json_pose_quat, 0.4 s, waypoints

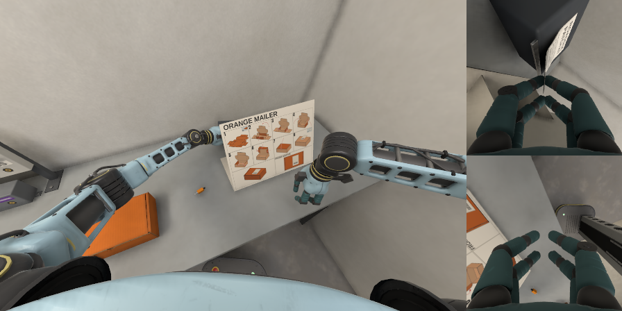R 355 -211 161, 0 0 -100, -100 0 0, 12, tips 19 -14 131, 19 14 131, -19 14 131, -19 -14 131. L 666 42 110, 61 -67 -42, 65 11 75, 0, tips 19 6 130, 19 -5 130, -19 -4 131, -19 7 130. Base. Head 4 53. Camera 129 4 653, 60 4 -80, 6 -100 0
{"right": {"position": [0.355, -0.211, 0.161], "rotation": [0.001, 0.706, -0.708, -0.001], "gripper": 0.012, "thumb": [0.019, -0.014, 0.131], "index": [0.019, 0.014, 0.131], "middle": [-0.019, 0.014, 0.131], "ring": [-0.019, -0.014, 0.131]}, "left": {"position": [0.666, 0.042, 0.110], "rotation": [0.536, 0.666, 0.517, 0.038], "gripper": 0.000, "thumb": [0.019, 0.006, 0.130], "index": [0.019, -0.005, 0.130], "middle": [-0.019, -0.004, 0.131], "ring": [-0.019, 0.007, 0.130]}, "base": [0.000, 0.000, 0.000], "head": [0.063, 0.923]}

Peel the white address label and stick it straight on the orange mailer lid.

{"right": {"position": [0.356, -0.210, 0.161], "rotation": [-0.001, 0.702, -0.712, 0.001], "middle": [-0.019, 0.015, 0.131], "ring": [-0.019, -0.015, 0.131]}, "left": {"position": [0.681, 0.054, 0.170], "rotation": [0.508, 0.661, 0.553, -0.011], "gripper": 0.001, "thumb": [0.019, 0.001, 0.128], "index": [0.019, 0.000, 0.128], "middle": [-0.019, 0.004, 0.127], "ring": [-0.019, -0.001, 0.127]}, "head": [0.079, 0.923]}
